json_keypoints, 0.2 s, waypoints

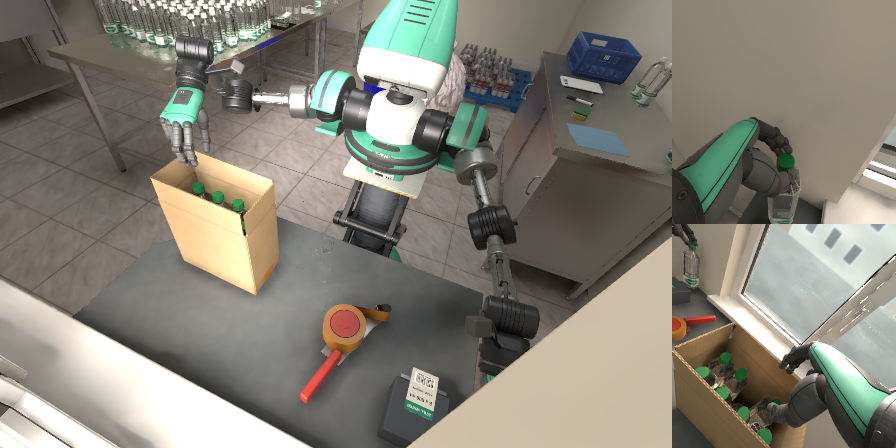R 516 -342 359, 12 12 -99, 96 23 15, 54, tips 15 13 124, 24 82 125, 6 82 125, -10 41 66, -22 39 60. L 828 328 258, 56 -39 -74, -70 -69 -16, 21, tips 15 -28 124, 24 -63 125, 6 -65 125, -10 -41 58, -21 -40 52. Base. Camera 973 163 792, -66 -23 -72, -40 91 8
{"right": {"points": [501.7, -355.7, 477.7, 481.0, -350.1, 354.1, 551.9, -333.0, 364.9], "thumb": [15.2, 12.8, 124.4], "index": [23.5, 81.5, 125.5], "middle": [6.3, 81.7, 125.2], "ring": [-9.8, 40.6, 65.7], "little": [-21.5, 39.4, 59.9]}, "left": {"points": [761.6, 374.8, 346.4, 813.9, 314.2, 254.7, 842.5, 342.6, 261.4], "thumb": [14.6, -28.1, 123.9], "index": [23.9, -62.7, 124.6], "middle": [5.8, -65.1, 125.4], "ring": [-9.7, -41.0, 57.9], "little": [-21.4, -40.5, 52.2]}, "base": [0.0, 0.0, 0.000]}

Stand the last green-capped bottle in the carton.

{"right": {"points": [500.3, -356.4, 477.8, 479.6, -350.7, 354.1, 550.7, -333.6, 365.0], "thumb": [14.5, 12.6, 124.4], "middle": [5.8, 81.6, 124.8], "ring": [-9.8, 40.7, 65.3], "little": [-20.9, 39.6, 59.3]}, "left": {"points": [756.0, 374.7, 389.4, 814.2, 319.8, 299.1, 831.2, 336.7, 303.0], "thumb": [19.7, -63.0, 108.9], "index": [21.0, -47.2, 118.6], "middle": [5.2, -45.8, 116.5], "ring": [-9.7, -41.9, 56.1], "little": [-21.3, -41.4, 51.3]}, "base": [-0.1, -0.2, 0.000]}
